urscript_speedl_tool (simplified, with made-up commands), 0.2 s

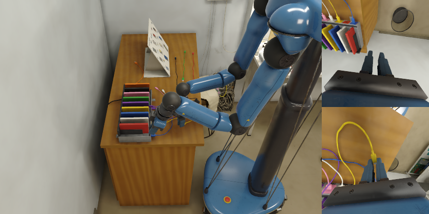R 98 1098 1039, -2 99 -16, 48 -13 -87, 11. L -51 909 826, -37 92 15, -12 11 -99, 18. Base. Camera 1915, -1 68 73, 100 1 0

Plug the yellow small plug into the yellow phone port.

right: speedl(in_tool([-0.046, -0.037, -0.062, -0.31, -0.24, 0.58]), a=5)
right: rq_move(255)
left: speedl(in_tool([0.046, -0.143, 0.068, 0.45, 0.18, 0.08]), a=5)
left: rq_move(207)
set_base([0.000, 0.000, 0.00])
